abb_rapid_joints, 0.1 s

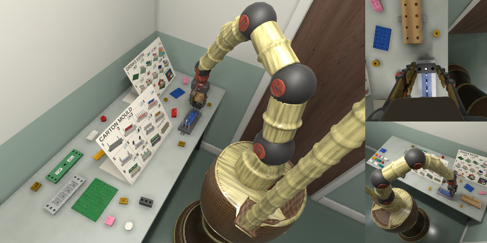R joints 32 16 44 90 -17 25 64, 482 -323 112, 3 -17 -99, -99 -17 0, 57. Torso joints 303. Base. Camera 99 542 993, 31 -58 -75, -81 -58 11
MoveAbsJ [32.1,15.8,44.5,89.5,-17.5,24.6,64.0], vmax, fine, tool0;
g_MoveTo 57.4;
Set_torso [303.0];
Set_base [0.0,0.0,0.0];

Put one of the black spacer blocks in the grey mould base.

MoveAbsJ [32.2,17.7,45.3,88.3,-18.1,23.3,64.7], vmax, fine, tool0;
g_MoveTo 47.9;
Set_base [0.2,-0.1,0.0];
